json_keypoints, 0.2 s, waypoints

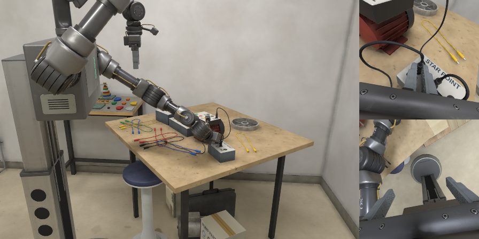R 308 54 524, 0 0 -100, 0 -100 0, 110. L 707 216 82, 53 64 -55, 78 -63 1, 10. Base. Camera 366 -1183 709, 10 94 -34, 99 -10 0
{"right": {"points": [307.9, 53.4, 644.1, 308.2, 118.5, 524.2, 308.4, -11.5, 524.0]}, "left": {"points": [643.2, 139.1, 147.8, 718.6, 206.9, 81.8, 694.9, 226.1, 81.5]}, "base": [0.0, 0.0, 0.000]}

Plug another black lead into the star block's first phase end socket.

{"right": {"points": [311.8, 54.4, 643.7, 311.8, 119.5, 523.7, 312.0, -10.5, 523.6]}, "left": {"points": [644.5, 141.5, 144.3, 714.8, 211.3, 75.8, 699.2, 224.0, 75.7]}}
